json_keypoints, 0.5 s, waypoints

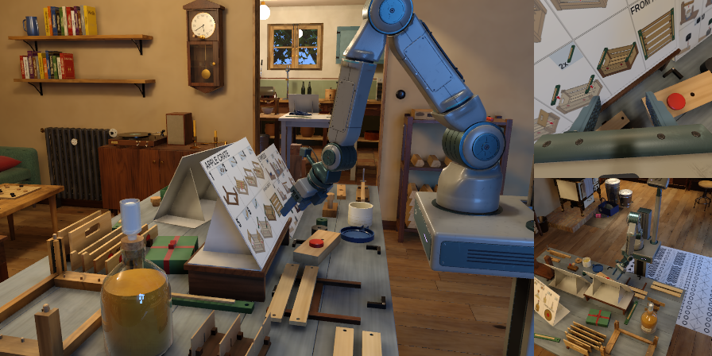R 515 -26 188, 55 -36 -76, -55 -84 -1, 66. Camera 344 1156 563, 20 -95 -23, -98 -21 0
{"arm": {"points": [449.1, 16.8, 278.6, 538.6, 10.0, 188.1, 491.5, -61.7, 187.6]}}

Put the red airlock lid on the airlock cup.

{"arm": {"points": [399.0, -78.7, 188.1, 481.7, -111.9, 96.9, 414.9, -165.8, 96.5]}}
